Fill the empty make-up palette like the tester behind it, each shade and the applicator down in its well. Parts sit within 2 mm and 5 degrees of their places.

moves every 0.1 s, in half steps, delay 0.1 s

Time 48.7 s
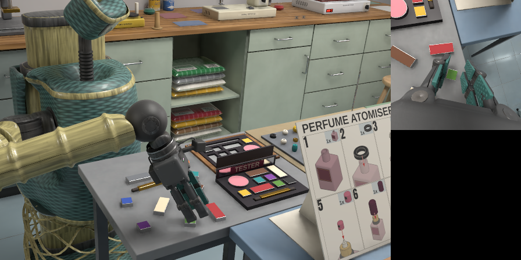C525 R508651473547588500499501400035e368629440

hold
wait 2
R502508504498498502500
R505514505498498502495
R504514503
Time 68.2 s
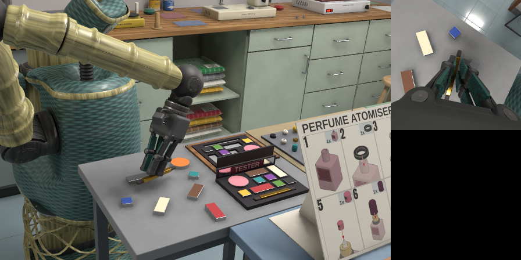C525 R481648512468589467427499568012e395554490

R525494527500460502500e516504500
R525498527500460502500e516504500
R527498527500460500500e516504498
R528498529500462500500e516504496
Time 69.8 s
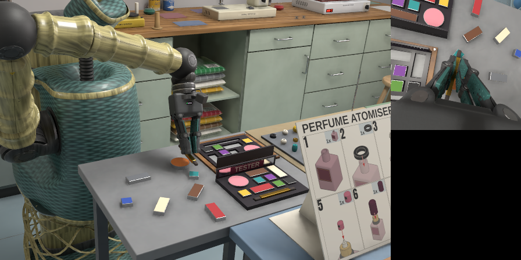C525 R504647537516588455409495458012e409560487

R526502533500460500500
R526500535500460500500
R524500533500462500500
R524500533498460500500
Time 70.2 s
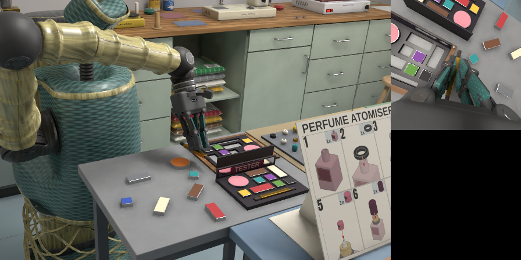C525 R510647544528588461426494433012e412564484

R524500533498460500500
R526500533500460500500
R524500533500460500500e522530479
R524500533498460500500e522530479
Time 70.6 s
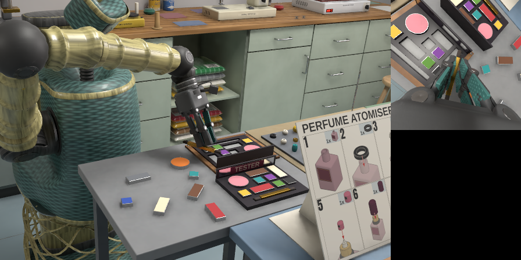C525 R515647552538587470448493415012e416568481

R522498534498462500500
R522500534500462500500
R522500534500460500500
R522500534498460498500
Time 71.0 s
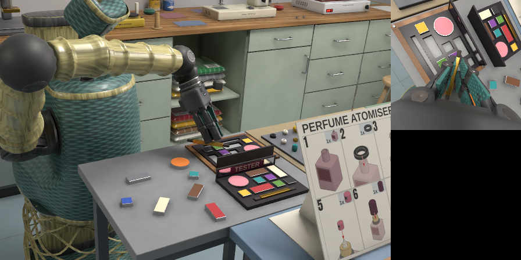C525 R520647559545588481475492403012e420574477

R520500536498460498500
R520502536500460500500
R522504534500460500500
R522504534500460498500
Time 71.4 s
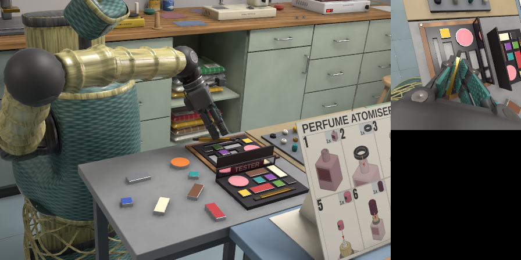C525 R524647567548587494505491401012e425580474

R518504534500462498500e530544482
R518506532498462498500
R518510530498462500500
R513514523500468500500
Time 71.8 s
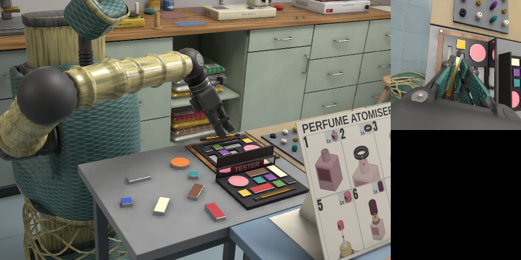C525 R529648574549587508533490406012e432588471

R506516513502478498500
R503510506
R500502502500498500500
R500500500
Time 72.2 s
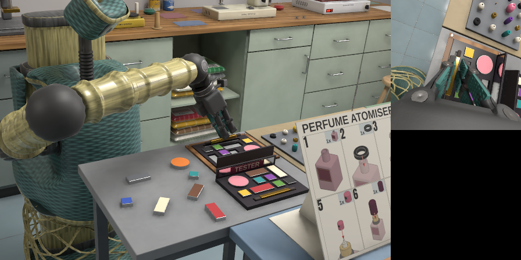C525 R530651577547587516549490413012e435595468

hold
hold
R500504500500500502500
R500508500500500504500
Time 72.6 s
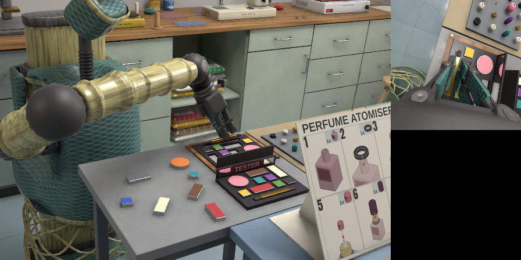C525 R530651577547587516549490413012e436595468

R500508500
R500506502
R496504502
R494504503500500502500
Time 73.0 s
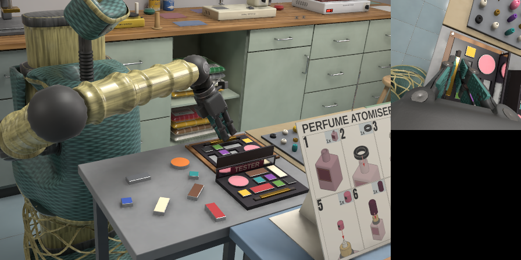C525 R530652577545588516549491413012e436595468

R498506498507500509500
R503508496514500514500
R503506496511500511500
hold
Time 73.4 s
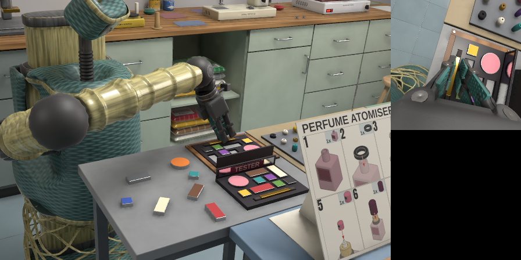C525 R530654577539589522549499413012e437599467

hold
R500500500500500500506
hold
hold
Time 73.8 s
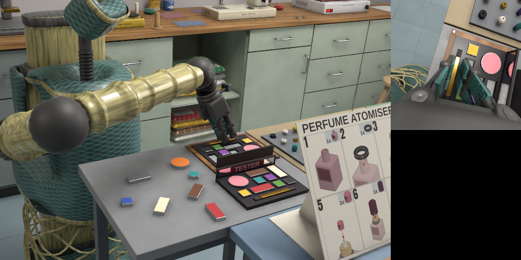C525 R530654577539589522549500413018e437600466

hold
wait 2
R500490500
R500478498500504500504
R492470481500512500500
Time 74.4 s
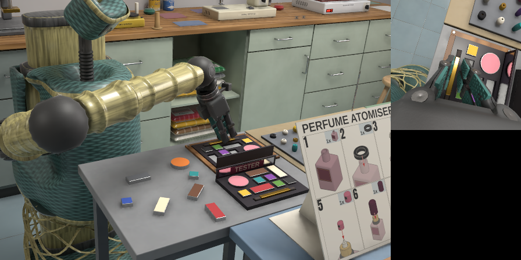C525 R530652577539589522549500413018e437600466

R483470458500518500507
R473478431502520498500
R465488414502522498503e420504459
R462494404500522500500e414510458
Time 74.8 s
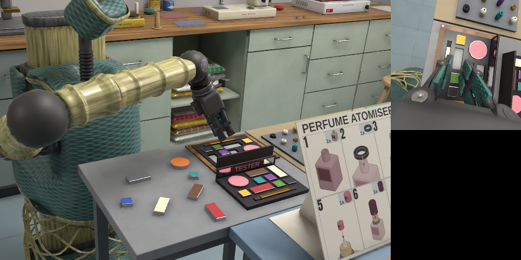C525 R526647566542589517537500407028e428596463

R460498402500522500503e413510462
R460500404500522500500e411510466
R460500404500522500504e412510470
R463502408500522500500e417512478
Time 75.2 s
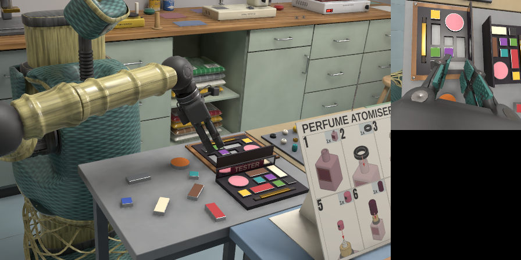C525 R518646545545589511521501402035e409599454

R466506416498522502500e425512481
R471512431498522502500
R480516448500522500500
R488518469500518500500
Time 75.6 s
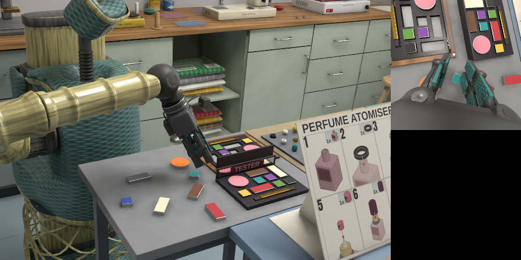C525 R511648528546589503505501400036e392602450

R496516486498512500500
R502510498498506500500
hold
hold
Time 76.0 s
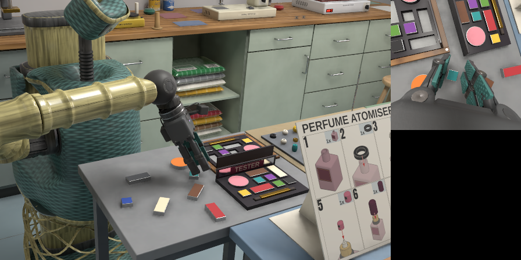C525 R510651525546589499498501400036e389602450

hold
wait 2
R500508500
R500516500500500500495
R500514500
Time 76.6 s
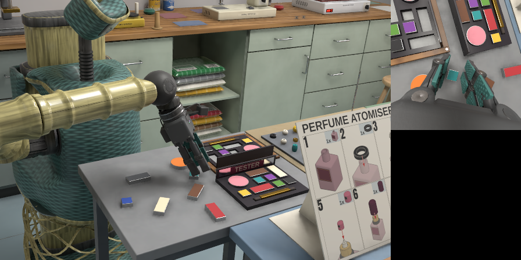C525 R510652525546589499498500400036e389602450

R500508500
hold
R500502500
R500502502500500500493
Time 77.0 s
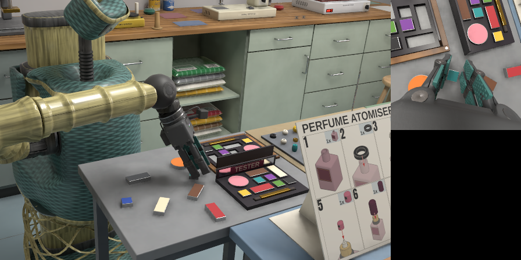C525 R510654525546589499498500400031e389603449

hold
hold
R500500500
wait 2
R500488502498498500500
R501476506498496500500
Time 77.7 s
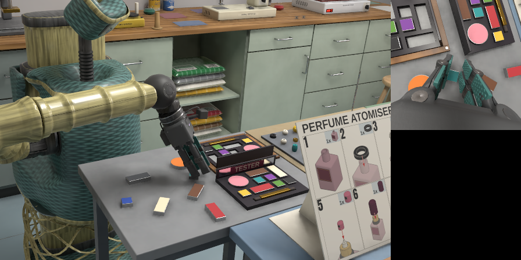C525 R510654525546589499498500400026e389603449

R509468527498488498500
R520468550498478496500
R532478577495474495500e562488515
R540488594495474495500e583488520
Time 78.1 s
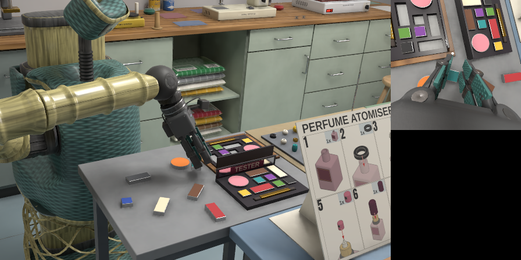C525 R512648531547588502507499400026e393600451

R550498599495474495500
R561500591497474494500
R570500576497474494500
R576500561497474494500
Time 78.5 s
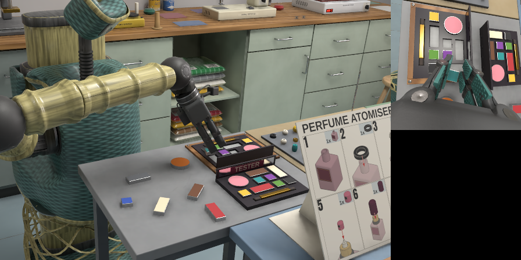C525 R522647550550586508526495403026e412597457

R568504546499474492500e572526515
R554508534499476492500e555534505
R532514518499482494500
R515516508500486496500
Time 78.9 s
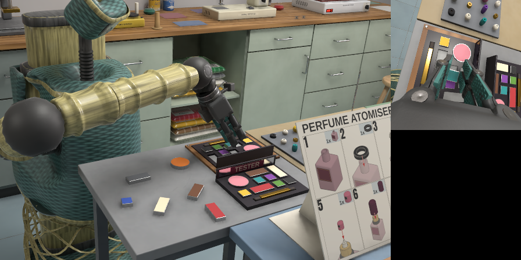C525 R536648561551585516543492410026e428600461

R504510502500492496500
R502504498
hold
hold
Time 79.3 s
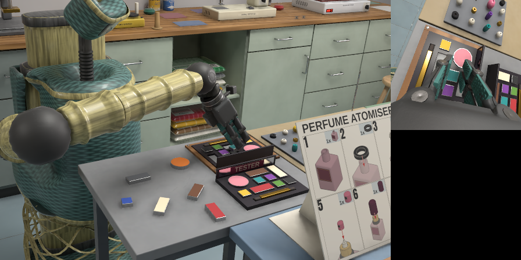C525 R538650562551584519549490413026e429604460

R500504500502500500500
R500506500504502502500
R500508498
R500506500
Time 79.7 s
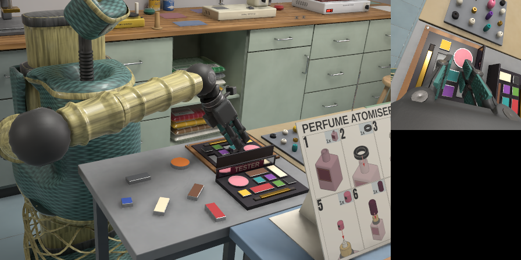C525 R538651562551583520548491413026e429604459

R498504502498500502500
R496504502498500504500
R500506500504500516500
R506510497509500523500
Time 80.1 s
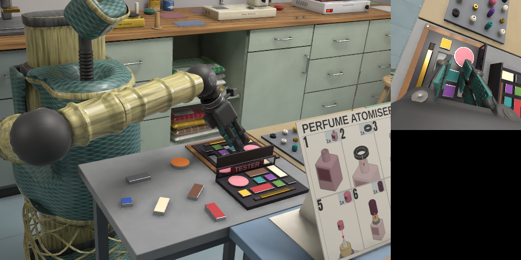C525 R538652563550584520548492413026e430604460

R506508497506500517500
R502502500
hold
R500500500500500500500
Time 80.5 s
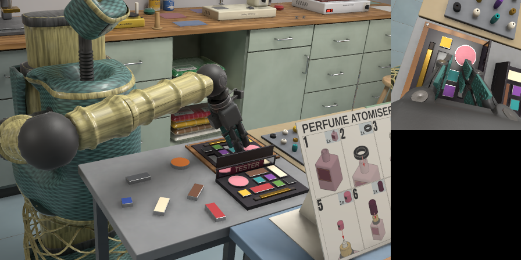C525 R538653562540589523549501413026e433607460

R500500500500500500506
hold
hold
hold
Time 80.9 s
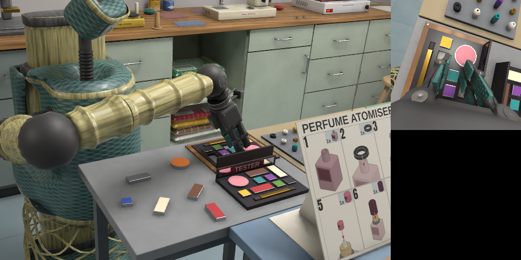C525 R538653562540589523549501413032e433607460

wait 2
R500488500
R500476498502504498507
R492460485503514494500
R484452468505524491510
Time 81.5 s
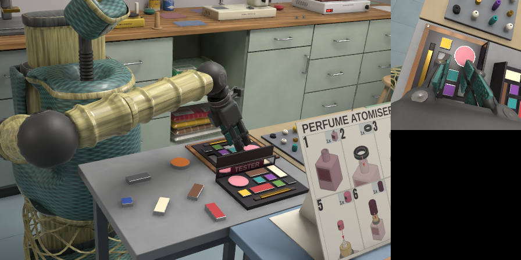C525 R538651562541588523548501412035e432605460

R469456441505528489500
R456472419505528487506e401494464
R450486405505528487500e392508459
R450494403503528488506e391512463
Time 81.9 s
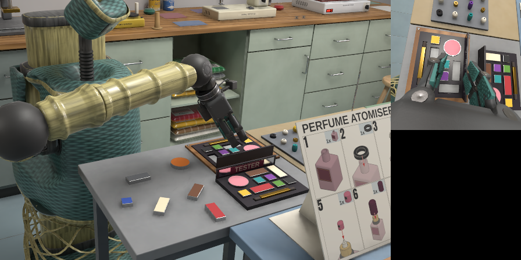C525 R532642550552584517530501405052e416601456

R450498405501528488500e389512469
R448498404501528488506e390514475
R448500404501528488500e393516481
R448502406501530488506e395518485
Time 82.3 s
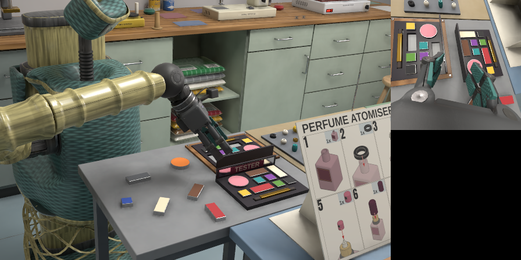C525 R521641529562578507510501400065e393604449

R451508411499530488500e406520489
R456518421497528488500
R467532442497528488500
R477538462497528490500
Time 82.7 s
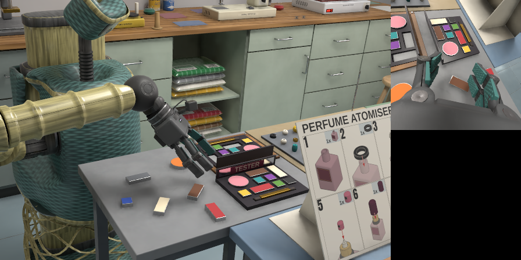C525 R511643510569572492488501401071e372609446

R490534483497522492500
R498524496497516494500
R498512500
R500504502
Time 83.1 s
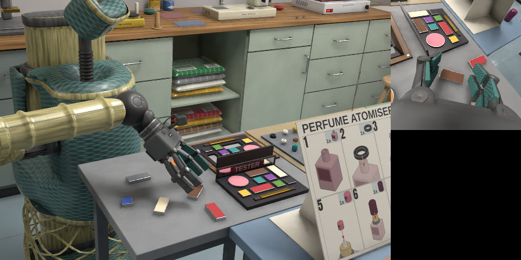C525 R508650505572567480472500404071e369611445

R500500500500500500500
hold
R500502502
R502508502500502500500
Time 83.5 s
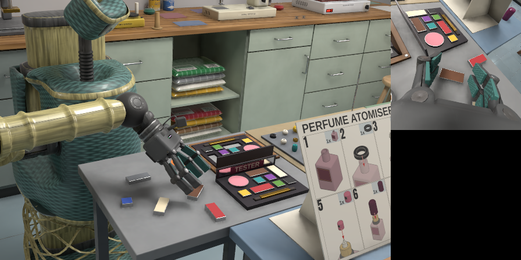C525 R508651505572566479471500404071e369611445

R502516502498502500495
R502516500
R500510500
R500504500
